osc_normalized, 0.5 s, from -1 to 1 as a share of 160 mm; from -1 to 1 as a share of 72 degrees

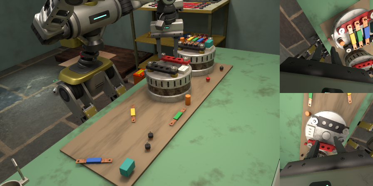R 454 -9 1009, 0 0 -100, -85 -53 0, 47. L 330 251 1032, 0 0 -100, 77 -64 1, 29. Base. Camera 890 -689 1338, -56 64 -52, 79 61 -10

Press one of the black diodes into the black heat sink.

[-0.002, -0.004, -0.108, 0.005, -0.008, 0.000, 0.14, 0.000, 0.000, 0.000, 0.000, 0.000, 0.000, 0.46, 0.000, 0.000, 0.000]
